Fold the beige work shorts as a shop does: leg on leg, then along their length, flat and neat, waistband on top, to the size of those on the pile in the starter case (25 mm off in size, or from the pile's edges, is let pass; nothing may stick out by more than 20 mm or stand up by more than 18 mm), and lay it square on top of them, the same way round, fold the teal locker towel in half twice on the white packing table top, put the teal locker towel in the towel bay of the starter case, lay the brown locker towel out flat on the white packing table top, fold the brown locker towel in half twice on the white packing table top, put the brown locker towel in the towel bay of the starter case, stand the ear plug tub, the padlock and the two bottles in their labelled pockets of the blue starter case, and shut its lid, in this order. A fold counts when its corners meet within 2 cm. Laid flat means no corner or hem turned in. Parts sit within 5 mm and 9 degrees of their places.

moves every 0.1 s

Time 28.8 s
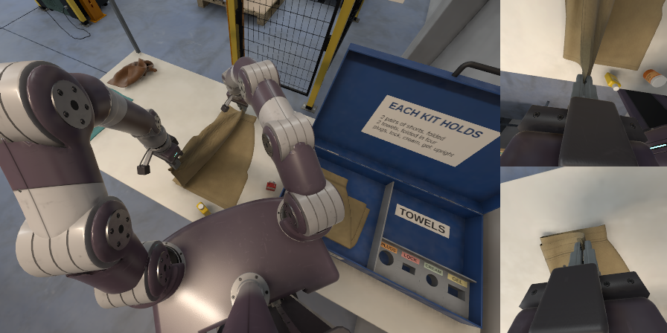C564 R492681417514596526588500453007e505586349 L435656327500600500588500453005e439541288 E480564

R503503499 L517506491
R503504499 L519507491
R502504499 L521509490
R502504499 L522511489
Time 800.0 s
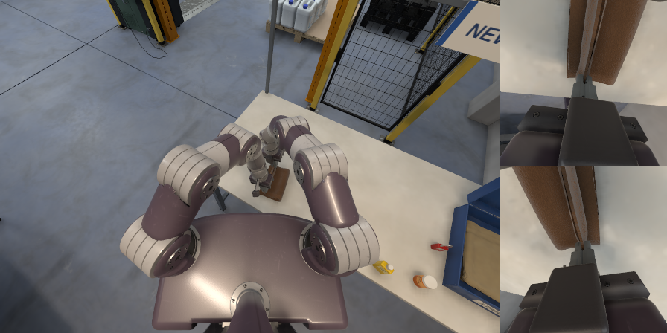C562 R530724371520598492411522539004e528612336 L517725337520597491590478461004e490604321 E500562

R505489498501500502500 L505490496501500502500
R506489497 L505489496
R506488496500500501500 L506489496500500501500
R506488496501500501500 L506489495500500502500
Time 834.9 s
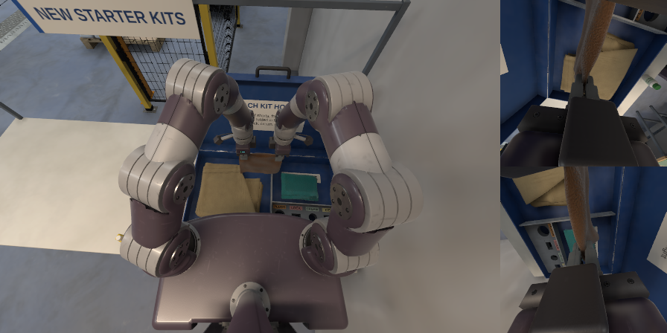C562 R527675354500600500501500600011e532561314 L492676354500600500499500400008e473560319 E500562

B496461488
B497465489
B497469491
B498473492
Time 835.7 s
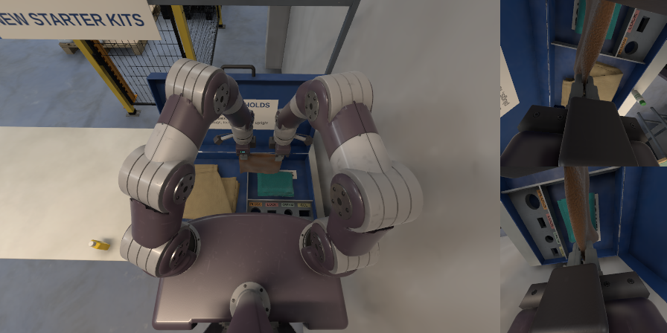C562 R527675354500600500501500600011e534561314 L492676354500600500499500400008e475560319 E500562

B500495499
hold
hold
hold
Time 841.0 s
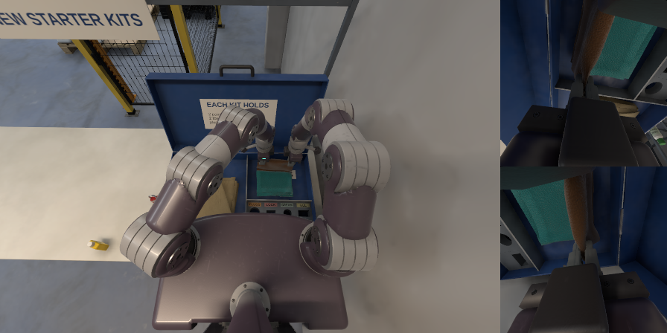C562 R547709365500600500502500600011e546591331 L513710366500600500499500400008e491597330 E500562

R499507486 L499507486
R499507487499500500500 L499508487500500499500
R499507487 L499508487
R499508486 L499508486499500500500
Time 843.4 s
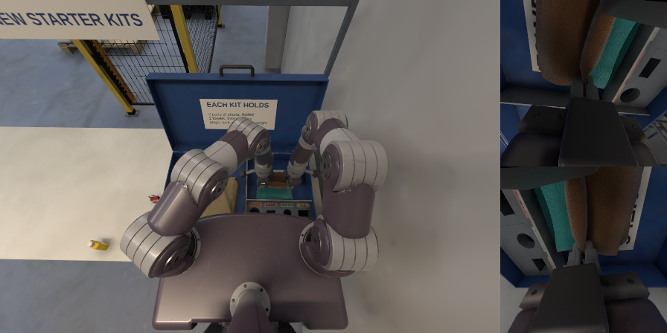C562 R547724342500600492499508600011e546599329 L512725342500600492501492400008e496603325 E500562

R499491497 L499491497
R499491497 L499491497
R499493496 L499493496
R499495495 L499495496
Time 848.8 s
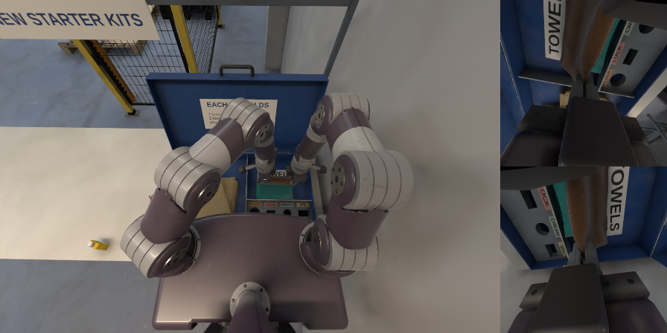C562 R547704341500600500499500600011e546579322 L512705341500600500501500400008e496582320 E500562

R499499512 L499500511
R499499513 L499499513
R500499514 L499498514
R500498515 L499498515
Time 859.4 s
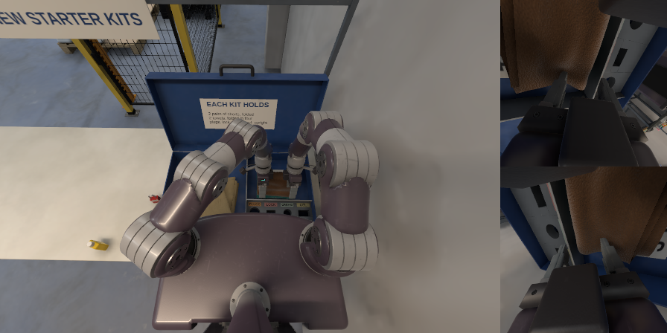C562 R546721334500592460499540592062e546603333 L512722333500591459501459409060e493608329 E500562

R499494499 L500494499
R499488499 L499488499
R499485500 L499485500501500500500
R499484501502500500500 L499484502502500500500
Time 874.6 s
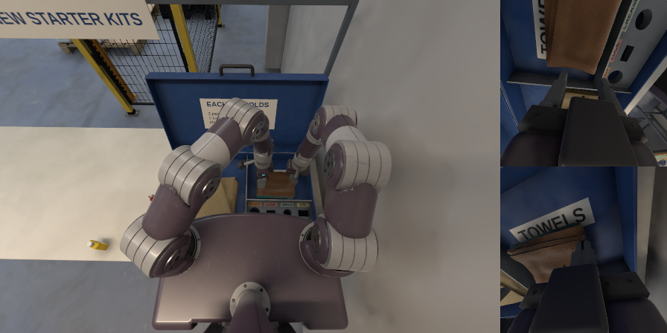C562 R550720352496600501598504482003e551596331 L511707341500599486501486401060e493586324 E500562

R499499499
hold
R499499499500500500504
R501499498500500502500
R502499498501500505510
R502499498502500509500
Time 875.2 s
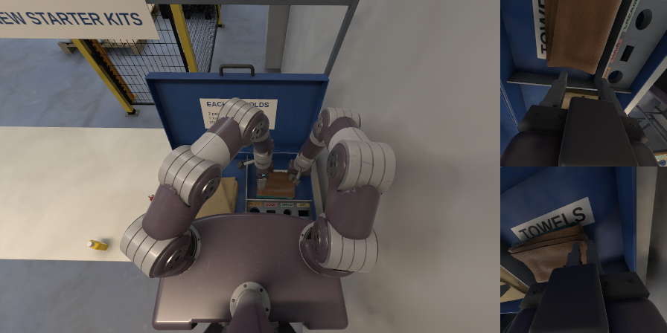C562 R551720352491600502598509482014e553597329 L511707341500599486501486401060e493586324 E500562

R502499498502500511509
R503499498502500511500
R503499498502500512509
R503499498503500512500
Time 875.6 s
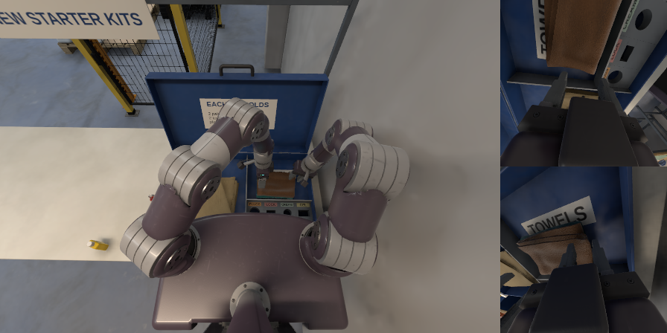C562 R552720351473596505595527482032e560600323 L511707341500599486501486401060e493586324 E500562

R502499498503500511506
R502500497502500509500
R502500497501500507500
hold
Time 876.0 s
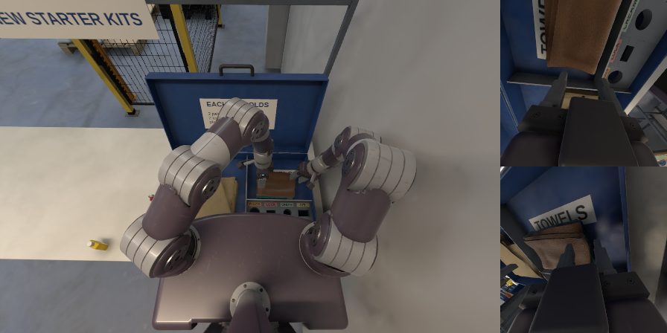C562 R554721351462592507591539483038e566604319 L511707341500599486501486401060e493586324 E500562

hold
R499499499500500500500
hold
R499499499
R499501499
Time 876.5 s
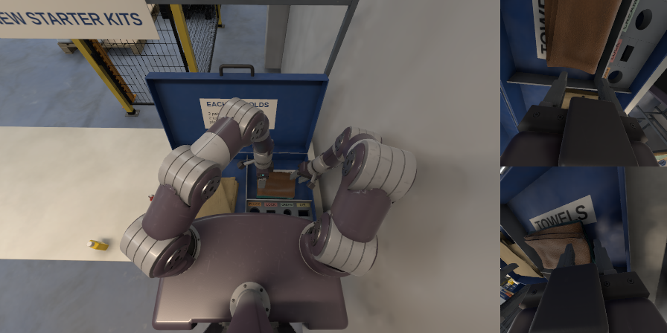C562 R554721351461592507591539483038e566604319 L511707341500599486501486401060e493586324 E500562

R499504499
R499507499
R499508499
R499508498
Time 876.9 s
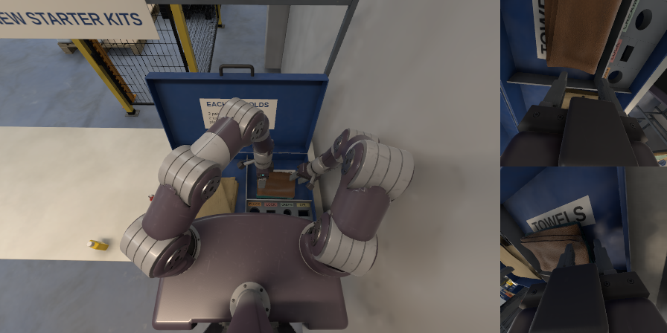C562 R554724350461592507590539483038e566607320 L511707341500599486501486401060e493586324 E500562

R499507498
R499506498
R500505499
hold
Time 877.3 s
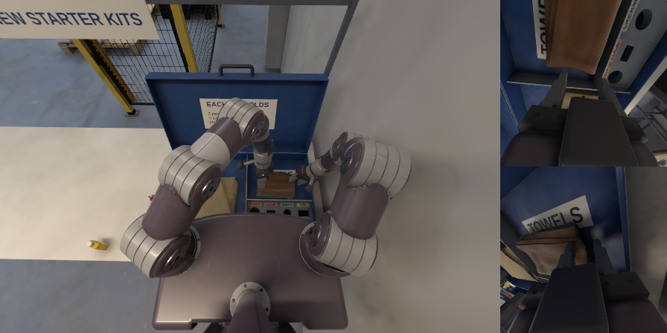C562 R554727350461592507590539483038e566610320 L511707341500599486501486401060e493586324 E500562

R499500499
hold
hold
R498498499500500500495
R497498500500500500490
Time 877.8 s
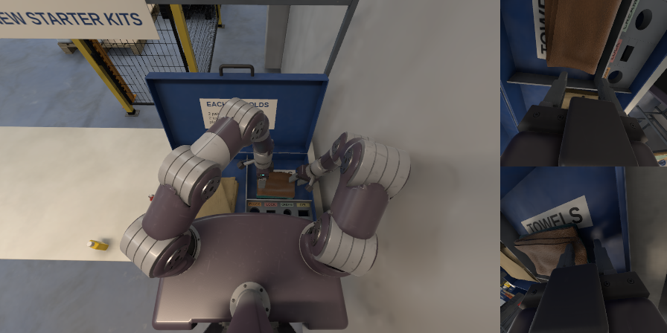C562 R553727350461592507590539483034e566610320 L511707341500599486501486401060e493586324 E500562

R497498500
R497498499500500500495
R496498499
R497498500500500500495
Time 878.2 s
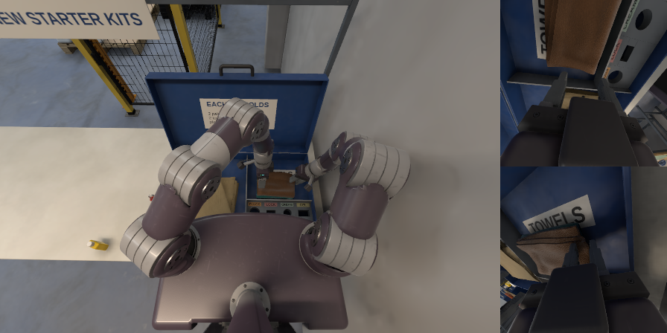C562 R552727350461592507590539483024e566610320 L511707341500599486501486401060e493586324 E500562

R497498500
R497499499
hold
R499499499
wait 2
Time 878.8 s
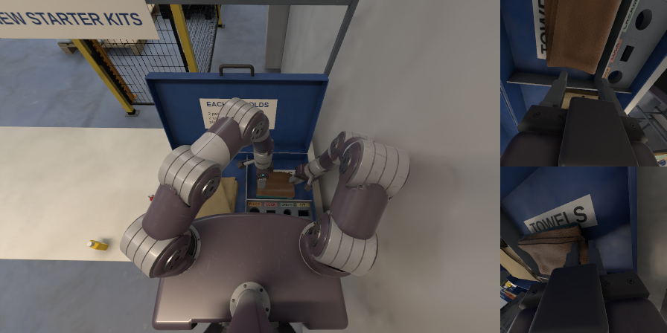C562 R552726351461592507590539483019e565610320 L511707341500599486501486401060e493586324 E500562

R498499499500500500496
R497499499500500500491
R497499500
R497499500501500500497
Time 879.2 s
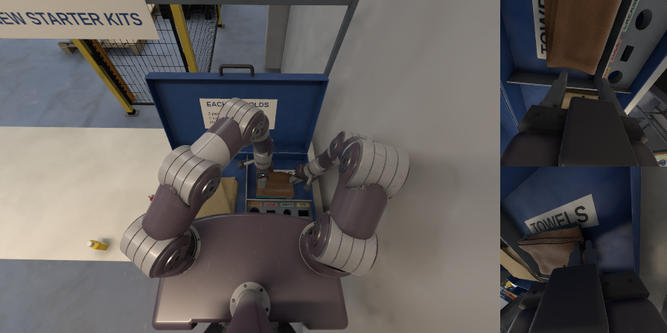C562 R551726351461592507590539483005e565610320 L511707341500599486501486401060e493586324 E500562

R497498499
R497498499500500499504
hold
R498499499500500500500
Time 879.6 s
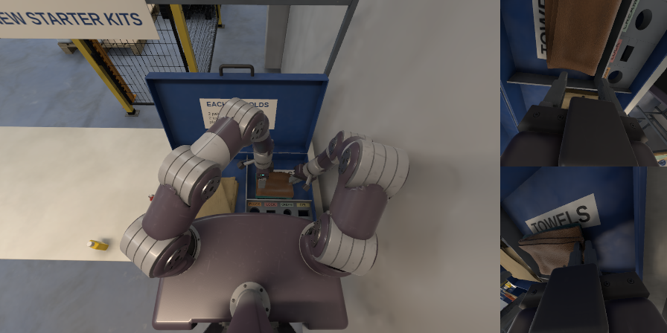C562 R550726351462592507591539483009e564609320 L511707341500599486501486401060e493586324 E500562

R499499499500500500497
hold
hold
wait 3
R499500499500500500490
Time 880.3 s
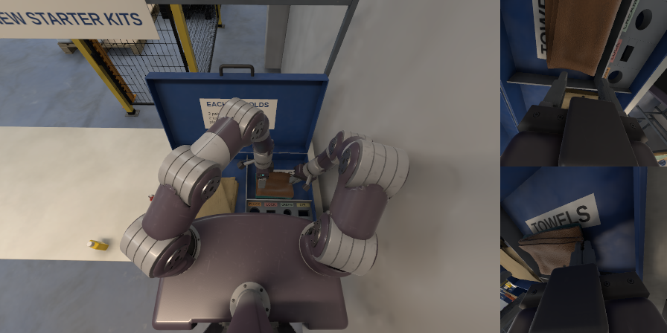C562 R550726351462592507591539483005e564609320 L511707341500599486501486401060e493586324 E500562

hold
hold
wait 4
R499497499
R499495500
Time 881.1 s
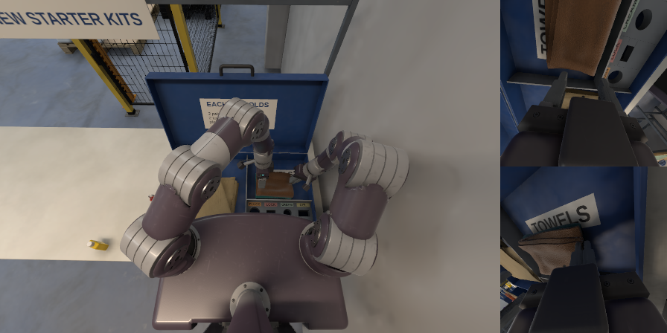C562 R550726351462592507591539483004e564609320 L511707341500599486501486401060e493586324 E500562

R499493500
R499492499
R499491499
R499491500
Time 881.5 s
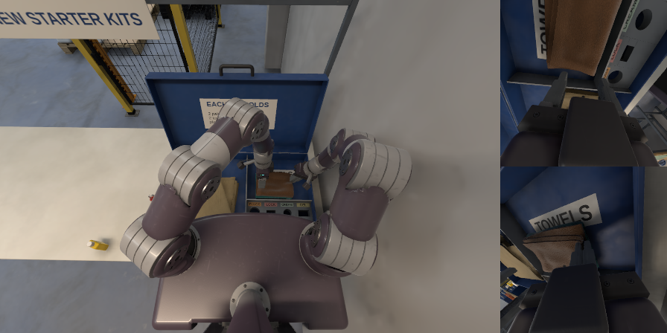C562 R550723351462592507591539483004e564606320 L511707341500599486501486401060e493586324 E500562

R499492500
R499492500
R499493499
R499494499
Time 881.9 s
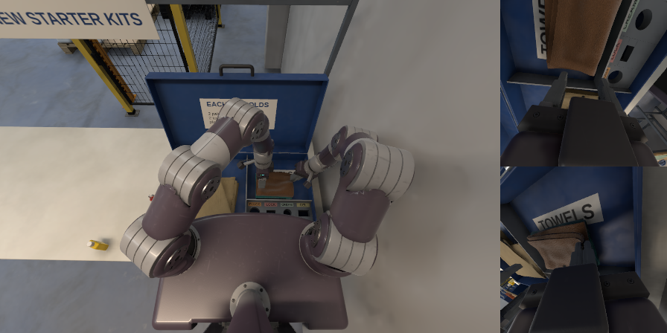C562 R550720351462592507591539483004e564603320 L511707341500599486501486401060e493586324 E500562

hold
hold
hold
R499496500
R498493500500499500500
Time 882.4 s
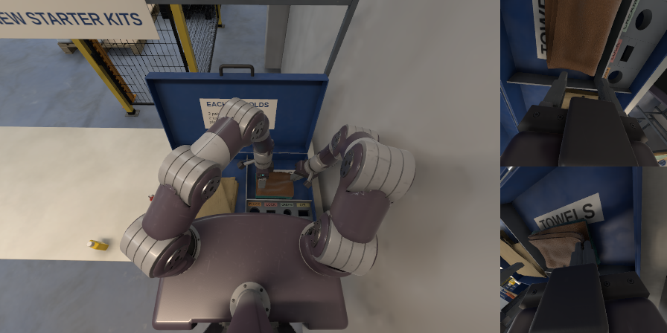C562 R550719351462592507591539483004e564602320 L511707341500599486501486401060e493586324 E500562

R498491500
R498491500500499500500
R497492500500498500500
R497492502
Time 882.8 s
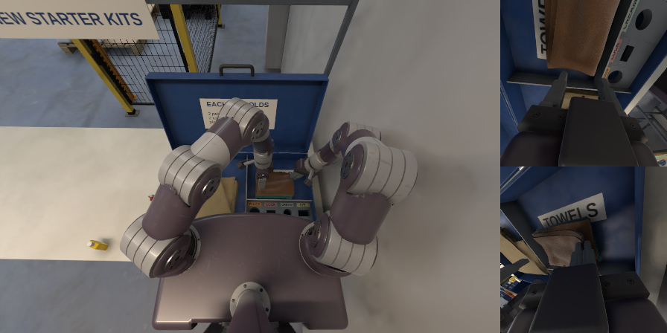C562 R550715352462592506591539485004e563599320 L511707341500599486501486401060e493586324 E500562

R497495503500498500500
R496498503500498500500
R496499504500497500500
R496500505500497500500
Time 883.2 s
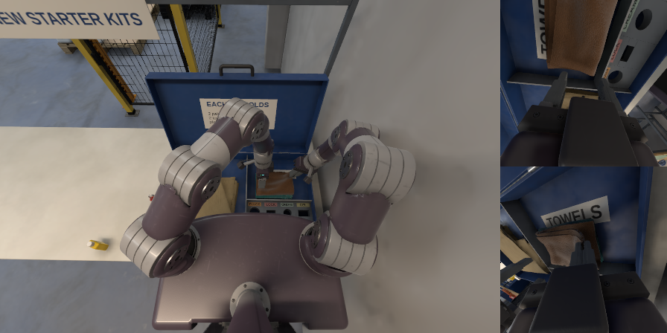C562 R548714354461592505591539488004e562599321 L511707341500599486501486401060e493586324 E500562

R496502505500497500500
R497502505501497500500
R498503504501498500500
R498505502500498500500
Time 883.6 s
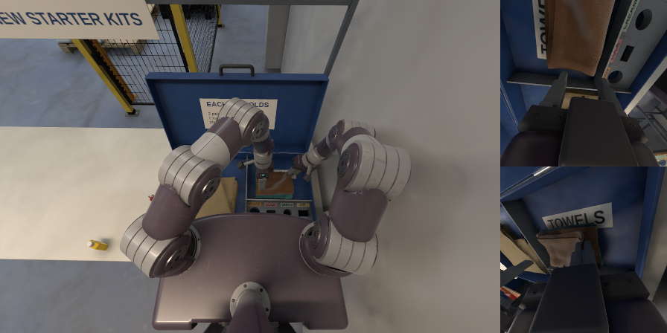C562 R547716356461592503592539492004e562601323 L511707341500599486501486401060e493586324 E500562

R498505502
R499506501501499500500
R499506501501499500500
R499504500
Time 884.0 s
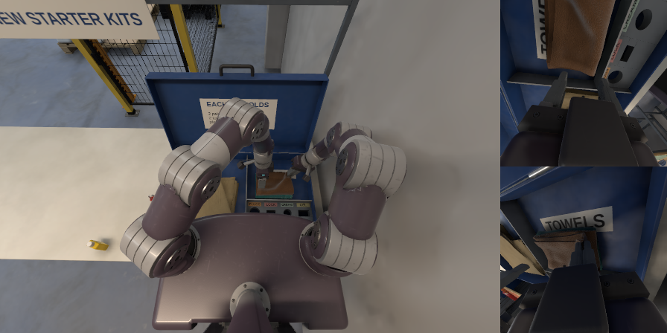C562 R547719357461592503592539494004e562605324 L511707341500599486501486401060e493586324 E500562

R499501500500499500500
R499500499
hold
hold
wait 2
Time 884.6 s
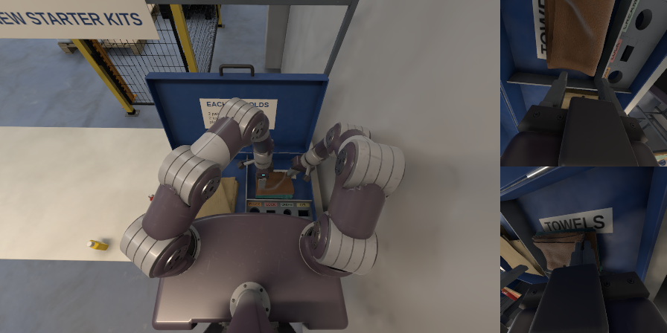C562 R547720357461592502592539494004e562605324 L511707341500599486501486401060e493586324 E500562

L499499500500497500500
L499499502500494499497
L499500503500492498500
L498500503499491497500
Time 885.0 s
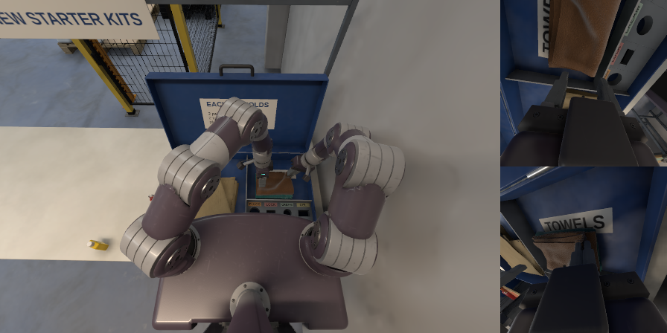C562 R547720357461592502592539494004e561605324 L511707342503599486509486401057e492587325 E500562

L498499503499490497500
L499499503499489497497
L499500503499488497500
L499500504499488496500
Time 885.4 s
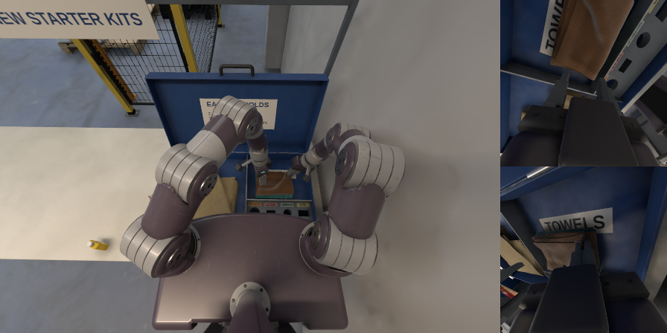C562 R547720357461592502592539494004e562605324 L511707344509598485524483405054e489587327 E500562

L499500505499487496500
L499500505499486496496
L499500505499486496500
L499501505499485496500
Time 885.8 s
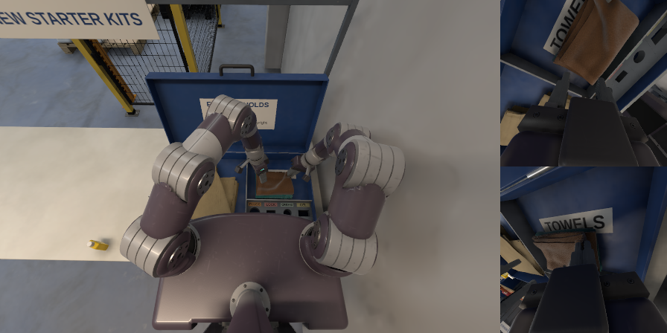C562 R547720357461592502592539494004e562605324 L511707346518597486543480412050e486588328 E500562

L499501504499485496500
L499501505499485496496
L499501505499484495500
L499500505498484495500
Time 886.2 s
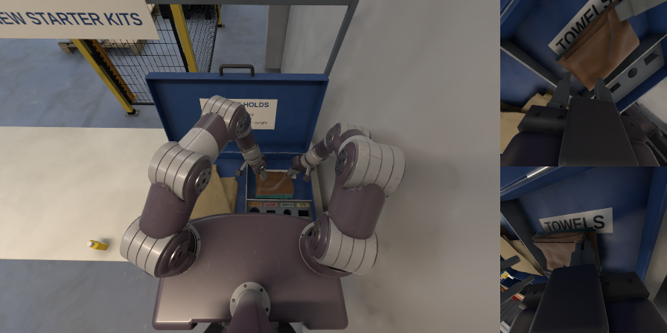C562 R547720357461592502592539494004e562605324 L511708349527596490561475425046e483589329 E500562

L499501505497485495500
L499502505495485494496
L500502505495486494500
L499503504495486494500
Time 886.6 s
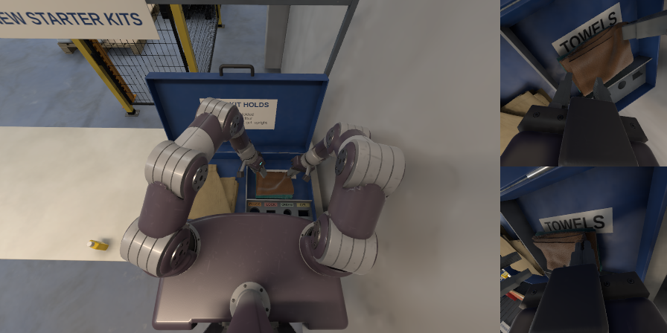C562 R547720357461592502592539494004e562605324 L511709351536593491574465443042e479592331 E500562

L500503504495486494500
L500504504495486494497
L500504504495487495500
L499504504495487495500
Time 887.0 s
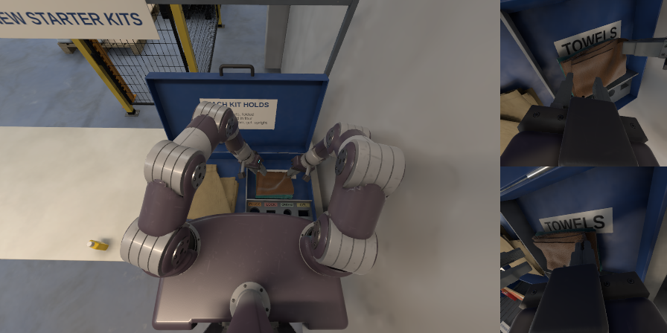C562 R547720357461592502592539494004e562605324 L511712353545589492581455462039e475596332 E500562

L500504504495488495500
L500504503496489495497
L500503503496489495500
L499504502496489496500
